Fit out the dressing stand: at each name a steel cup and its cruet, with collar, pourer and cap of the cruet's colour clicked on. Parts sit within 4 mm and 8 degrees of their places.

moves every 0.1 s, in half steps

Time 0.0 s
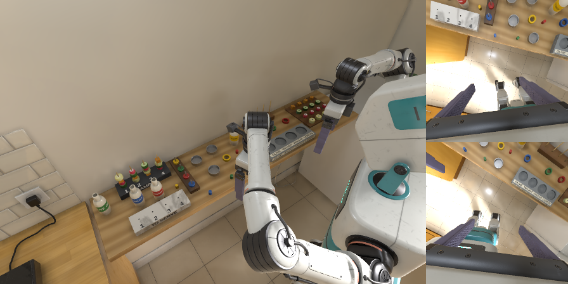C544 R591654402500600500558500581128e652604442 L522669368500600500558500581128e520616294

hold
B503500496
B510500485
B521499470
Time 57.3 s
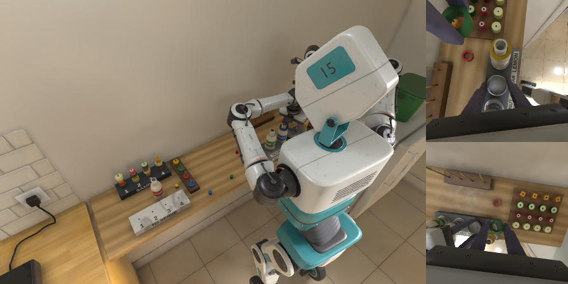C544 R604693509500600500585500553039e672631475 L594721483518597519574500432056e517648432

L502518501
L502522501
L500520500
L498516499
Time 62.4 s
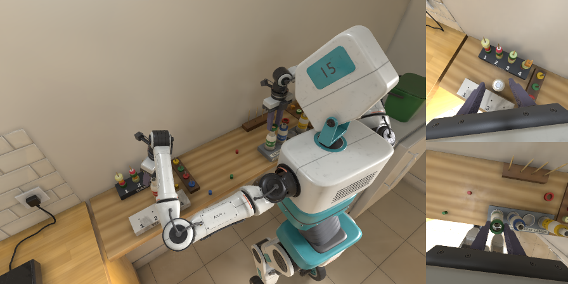C544 R561693463500600500585500553039e636618472 L426698399466593514539500592068e466664323

hold
hold
hold
L502520501502500501473
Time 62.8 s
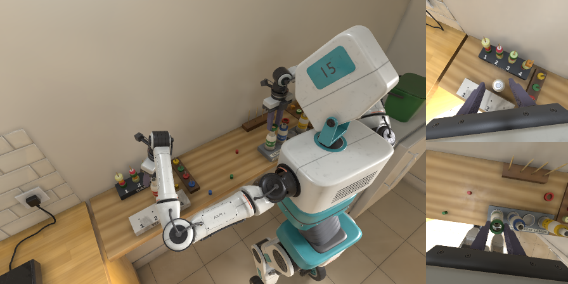C544 R561693463500600500585500553039e636618472 L426699400466593514539500592068e466664323

L502540504
L502542504
L502534501
L501520498
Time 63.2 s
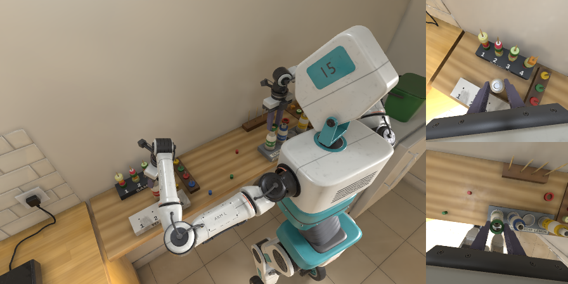C544 R561693463500600500585500553039e636618472 L426707400465593515539500592041e468666321

hold
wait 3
L500500500500500500460
L500500500500500500460
L500500500500500500460
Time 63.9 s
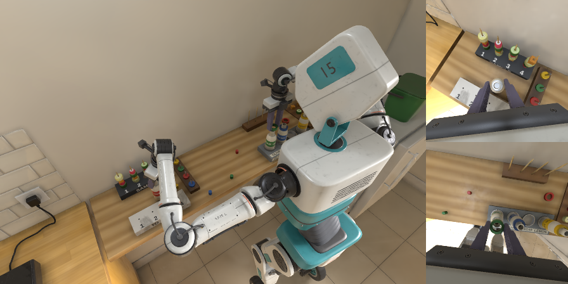C544 R561693463500600500585500553039e636618472 L426707400465593515539500592029e468666320

L500500500500500500460
hold
hold
R512500505 L503488503500502500500
R534500515500502500500 L509468505500504500500
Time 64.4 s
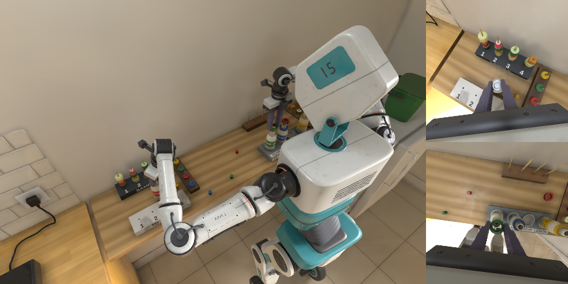C544 R562693463500600500585500553039e637618473 L427707400466593515539500592022e468666320

R561498530500506500500 L530452517500510500500
R583498540500510500500e584508505 L563450534500518500500
R597500546500510500500e597512499 L584454543499526502500
R601500547500510497500e598518495 L588456547500528500500
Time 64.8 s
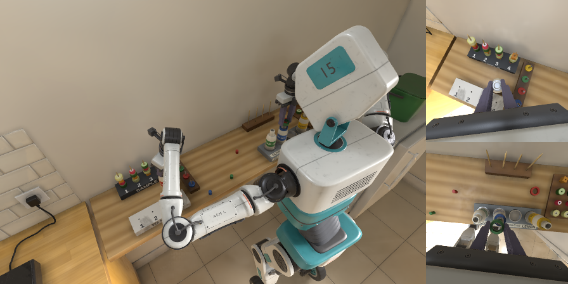C544 R579692471499600500588501548039e655620474 L439696407467593519551500586022e466663325

R600500546500510497500e594524492 L590458548500528500500
R598498547501510498500e592528486 L590462548498530499500
R600500549501510498500e589532480 L594466549500530497500
R601500547500510497500e583536478 L597474549501530498500
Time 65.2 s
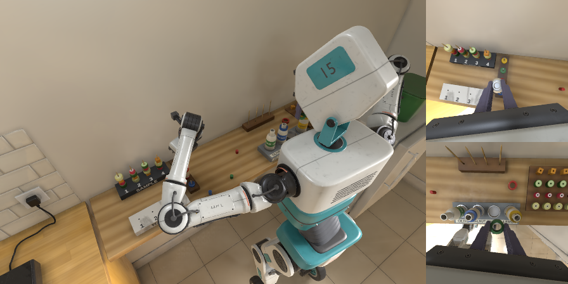C544 R602692482499600500591501541039e677627471 L459688417473593525569500572022e462657334

R595500545500510497500e573538477 L596478551500530500500
R585500542501508498500e562534476 L596478551500530500500
R570502535501506498500 L596478551501532498500
R552500525501506498500 L597478549501532498500e500456562
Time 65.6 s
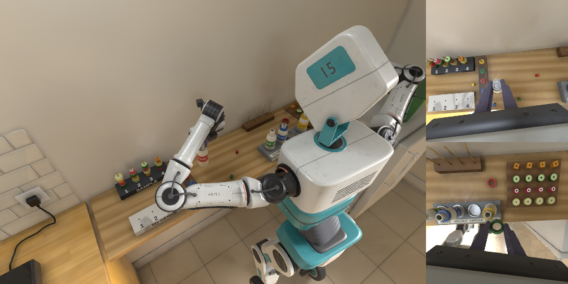C544 R621693491499600500594501535039e691635465 L481683429479593531584500554022e460649347

R530500514 L597478549500530500500e505450566
R511500506 L597478549500530500500e510452573
R502500501 L597478549501532498500e516458575
L597478549501532498500e520460573
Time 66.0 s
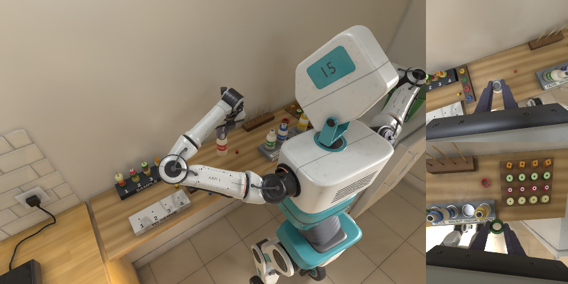C544 R625693493500600501594500534039e693637464 L503678440487593535594501533022e462638363

L597476549501530498500e526460576
L597476549501530498500e531462575
L595478548500530500500e537466575
L597478546500532500500e543470574
